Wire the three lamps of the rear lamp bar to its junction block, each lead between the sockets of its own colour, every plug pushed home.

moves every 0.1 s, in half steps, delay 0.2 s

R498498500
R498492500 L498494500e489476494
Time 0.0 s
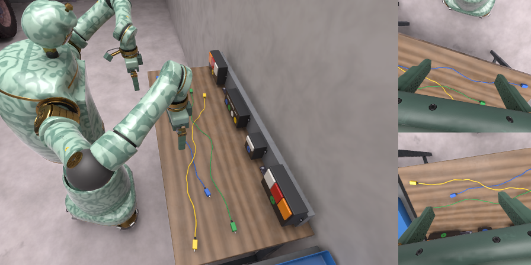C550 R492640363500600500468500595110e448609310 L440654449501600500468500595110e415595517

R498480500e492472501 L496480499e470440484
R496468499e488456500 L496466498500500498500e462424479
R496468499e490458501 L498468500e470436482
R500482500e494472501 L502482500e481458488
R504498501e498490502 L502498502e491482493
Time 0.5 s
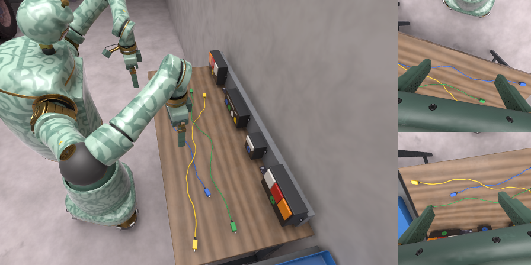C550 R491634363501600500468500595110e446601311 L439648449501600501469500595110e409581513

hold
hold
hold
hold
R498500500 B501500500
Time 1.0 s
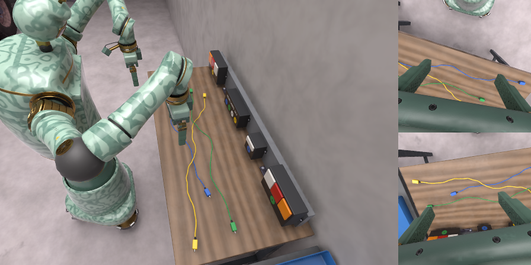C550 R492634363500600500468500595110e446600311 L440648449501600501469500595110e407579512

B504499499
B507498497
B511496496
B514495496
B517495495
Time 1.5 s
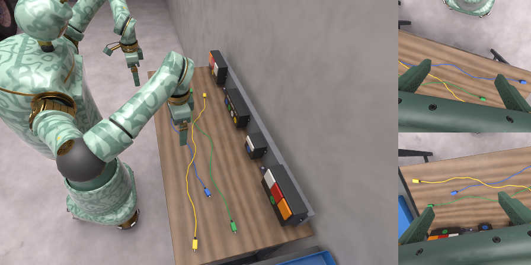C550 R494634362501600500469500595110e448600310 L443648449501600501469500595110e411579512

B520494493
B522493493
B523493493
B525493492
B526492491
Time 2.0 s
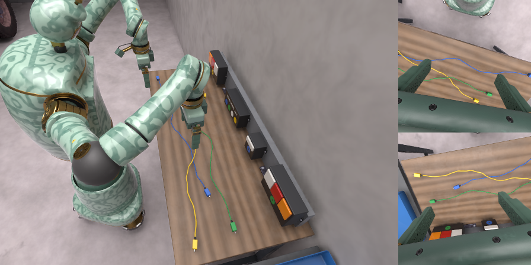C550 R505634359500600500471500596110e457600308 L455648447501600501472500596110e425579511

B526492491
B525492492
B524492492
L498498500 B523493493
B522494493
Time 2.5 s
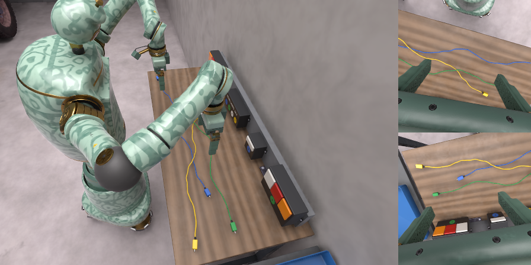C550 R518634355500600500475500597110e468600305 L471648444501600501475500597110e443579509

B519494494
B516495495
B513496496
B510497496
B507498498
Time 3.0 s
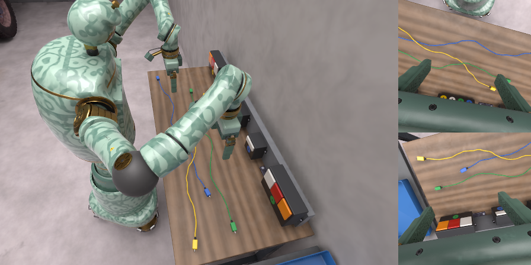C550 R527634351500600500477500597110e476600303 L482648442501600501477500597110e455579507

hold
hold
hold
E505503
E521512
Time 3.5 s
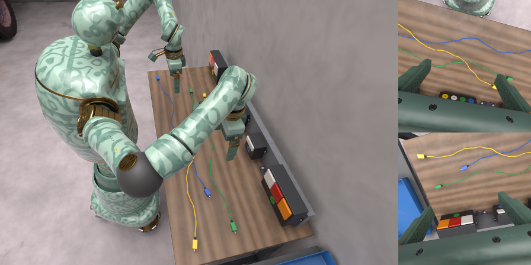C550 R528634351500600500477500597110e478600303 L484648441501600500477500597110e458579507

E539522
E547526
E535520
hold
hold
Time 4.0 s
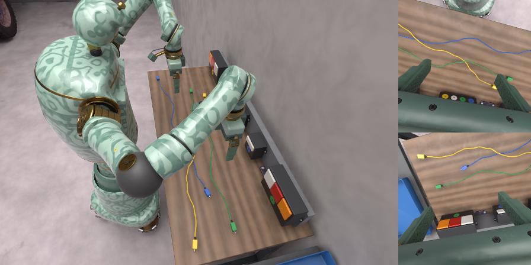C550 R528634351500600500477500597110e478600303 L484648441501600500477500597110e458579507

hold
hold
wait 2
R497506497498496501460 L503506505501504502460
R494514490495492503460 L505512512503510505460
R492528484492488506460 L511522521506518508460
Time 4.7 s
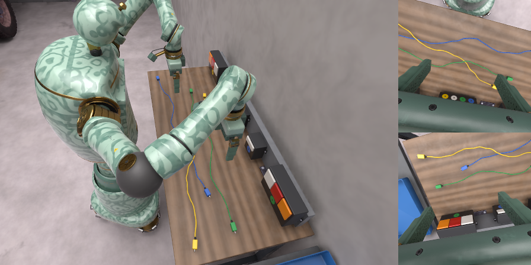C550 R528634351500600500477500597104e478600303 L484648442501600501478500597110e458579507

R489538479492482508466 L517532531508526510465
R488546474489478510500 L522538536509530513500
R486548472487476509500 L524538539511532513500
R486548474487476509500 L524538539511534513500
R486548472487478511500 L522540538511532513500
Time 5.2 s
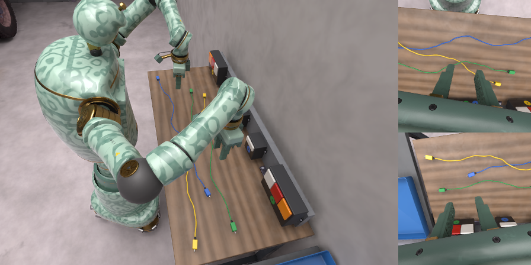C550 R526644345494599491461506592036e478605300 L489656449492599508500492600036e464588509

R486548472487478511500 L522540538511532513500
R486548472487476509500 L524538539511532513500
R486546472487476509500 L524538537511532513500
R486546472487476511500 L524540539511532513500
R488548472487478511500 L526538539509532513500
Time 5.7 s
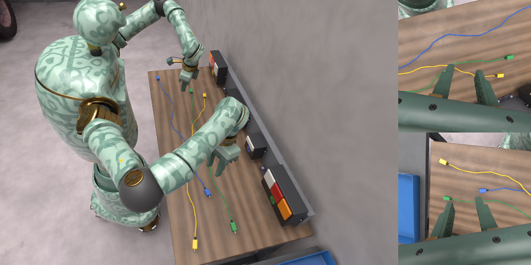C550 R522658338488596477440512579036e478612298 L496668460484596523532483593036e470598508

R488548472487476509500 L526538539509532513500
R488548472487476509500 L526538539512534511500
R486546472487478509500 L524538539512534511500
R486546472487478509500 L526538539511532513500
R488546474487476509500 L528538539511532513500
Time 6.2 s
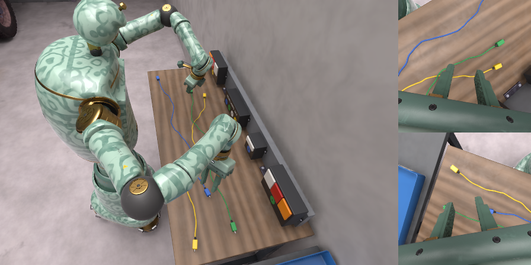C550 R519672330485591462423514562036e478618297 L503679471481591538562481576036e475608507

R490548475487476511500 L526538539509532513500
R488546472487476511500 L526538537509532513500
R488546472489476510500 L528538538512532511500
R490546473489478510500 L526538537512534511500
R488548472487478509500 L526538537511534513500e501552506
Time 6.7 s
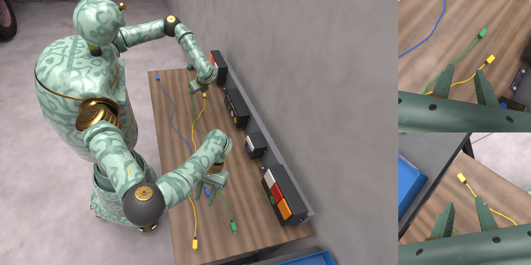C550 R516685322487584448410511541036e477624296 L511690482483584552584485552036e478620506

R490546473487476509500 L530538540511532513500
R490546473487476509500 L530538540509532513500
R490546473487476509500 L529536536509534513500
R490542475487478509500 L527536535510532511500
R491538477490480508500 L525532533510528509500
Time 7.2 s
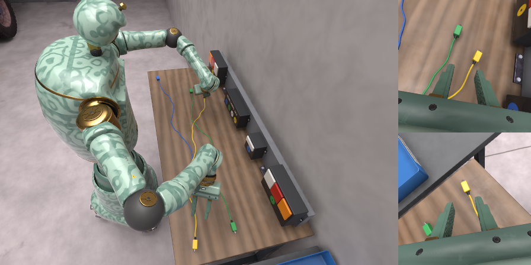C550 R513699314492576436402505519036e477630296 L519700493491576565597493521036e478634506

R494530484492484506500 L519524523507522506500
R494518490495490503500 L511514513503514505500
R497508495498496501500 L504506507501506502500
hold
hold
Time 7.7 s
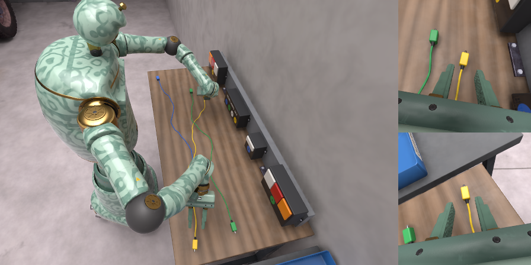C550 R511707310497570429400500504036e477634296 L524707499499571570600501501036e476641507

hold
hold
R498518481 L498516518500500498500
R499538463 L497536538500502498500
R498546458 L496544544
R499544461502500499500 L498544543
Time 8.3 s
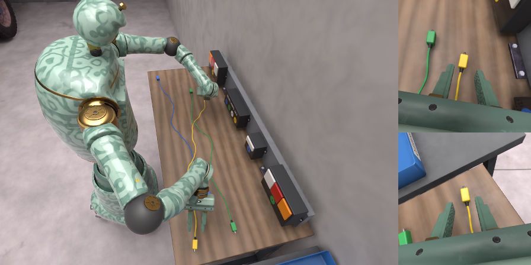C550 R511712306497570429400500504036e476635295 L524711503500571571600500500036e475644509

R499536469 L498538533
R497526479 L499526522
R498514491500498500500 L500512510
hold
hold
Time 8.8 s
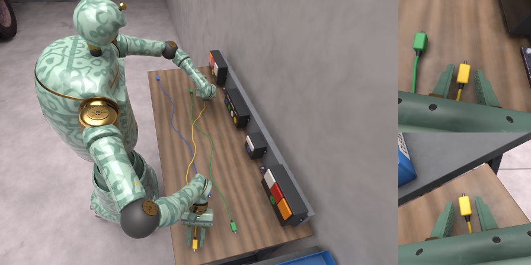C550 R511721298497571430400500504036e474637294 L523720511500571571600500500036e472650512

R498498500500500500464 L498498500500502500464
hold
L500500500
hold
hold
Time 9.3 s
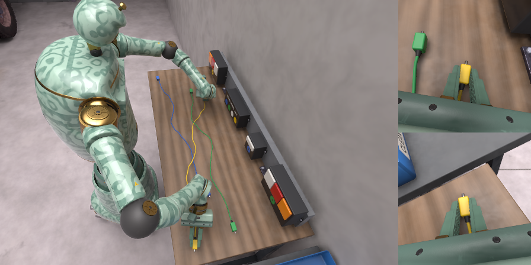C550 R511721298497571430400500504017e474637294 L523720511501571571600500499016e472650512

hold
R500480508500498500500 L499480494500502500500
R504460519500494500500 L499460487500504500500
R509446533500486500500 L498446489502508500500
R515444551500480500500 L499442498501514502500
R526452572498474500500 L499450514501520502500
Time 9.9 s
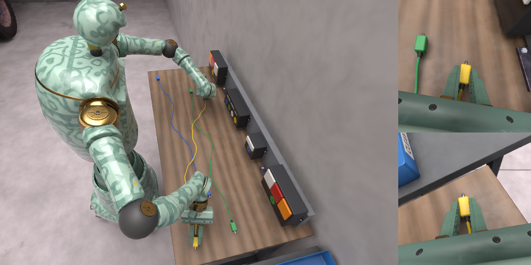C550 R512715301500571430400500500017e472635293 L523714509503571571600500496017e472645514

R536458591498468500500 L499460529503524503500
R540462600500464500500e556488540 L500464535503524503500
R538464598500464500500 L499464537503524503500
R538464598500464500500 L498462536503526503500
R538464599500464500500 L498464534501526504500
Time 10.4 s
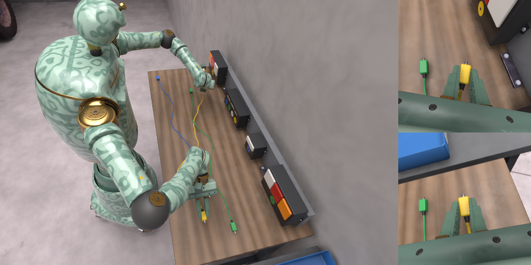C550 R521702324521571433404500471017e485633302 L523702515516569571597502476016e466639525

R538464599500466500500 L498464534501526504500
R539464598500466500500 L498464534503526503500
R538462599500464498500 L498464533503526503500
R538462599500464498500 L498462533503524503500
R538464601500464500500 L498462533501524502500
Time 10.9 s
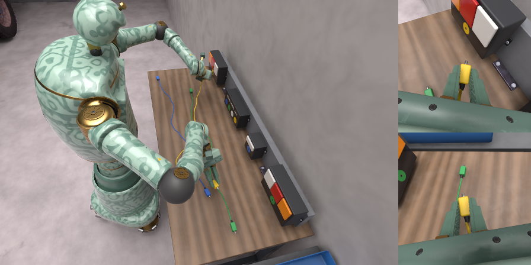C550 R531693352542571443419500441017e498629317 L523692524531568566588507452016e455634537

R535466603500464500500 L498466533501526502500
R531476602500464498500 L498476534503526503500
R526490605500464498500 L498488536503526503500
R518508605502466500500 L496508536501524502500
R513522608502466500500 L496524536501524502500
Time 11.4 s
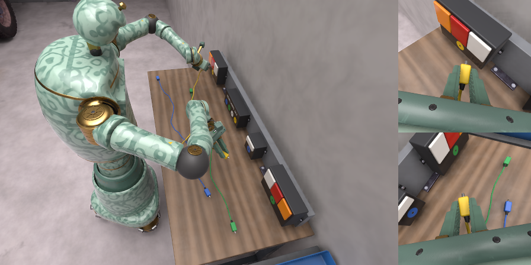C550 R541684381559570460444500417017e506629334 L523684534544568559573511433016e442632547

R511530610500466498500 L494530535501524502500
R509532609500466498500 L494530535502524500500
R507532609502466500500 L494528535504524501500
R507532609502466500500 L494528535503524503500
R509530609502466499500 L494528535501524502500
